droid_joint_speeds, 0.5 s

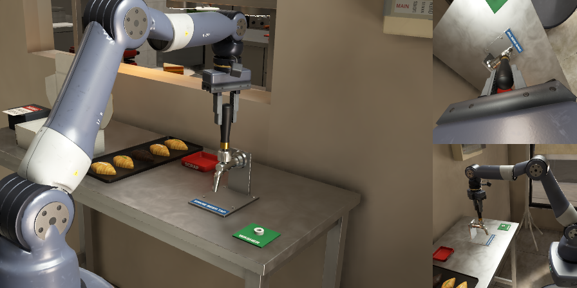R joints 11 39 51 0 89 -68, 595 -101 226, 1 0 -100, -84 54 -1, 31. Torso joints 483. Base. Camera -499 -627 576, 84 42 -33, 46 -89 3

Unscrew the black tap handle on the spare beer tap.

[0.01, -0.01, 0.01, 0.01, 0.01, -1.96, 1.00, 0.000, 0.000, 0.000, 0.000]
